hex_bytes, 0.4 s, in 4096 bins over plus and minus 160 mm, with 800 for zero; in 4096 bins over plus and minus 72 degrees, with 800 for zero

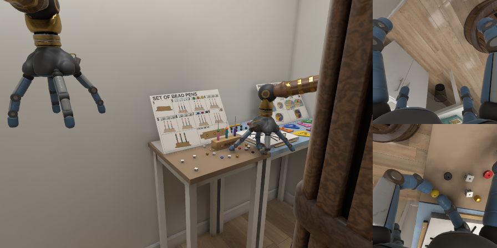R 348 424 934, -3 100 0, 3 0 100, 21, tips 0 -21 162, 143 0 160, 0 20 163, -146 0 158. L -359 135 587, 0 100 0, 79 0 62, 195, tips 0 110 179, 110 0 179, 0 -110 179, -110 0 179. Base. Camera 1225, -1 28 96, 100 2 0

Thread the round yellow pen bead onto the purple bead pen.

800800800800800800F0B8008348017FC8008108007BD802800800800800800800800800800000800800800800800800800800800800800800800800800
